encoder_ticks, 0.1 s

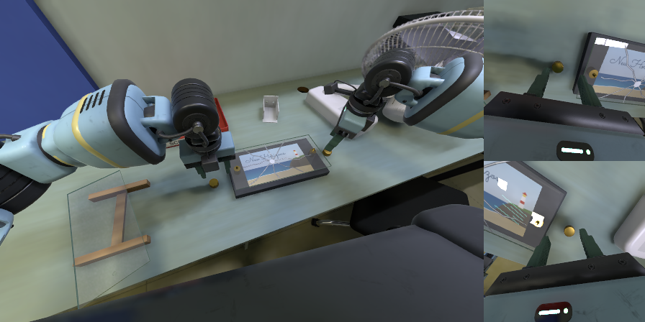R joints 108 68 -71 111 -96 91 -5, 498 -359 824, 9 4 -100, 73 -68 4, 57. L joints 116 16 -81 105 -100 96 88, 463 6 819, 7 -3 -100, 1 -100 4, 55. Torso joints 296. Base. Camera 219 -15 1187, 58 -12 -81, -21 -98 0
3280,2818,1245,3307,960,3084,1987,57,3364,2231,1123,3240,909,3140,3050,55,296,0,0,2048

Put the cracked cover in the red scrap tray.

3261,2857,1265,3373,944,3005,2158,60,3375,2222,1120,3279,846,3121,3106,58,296,0,0,2048
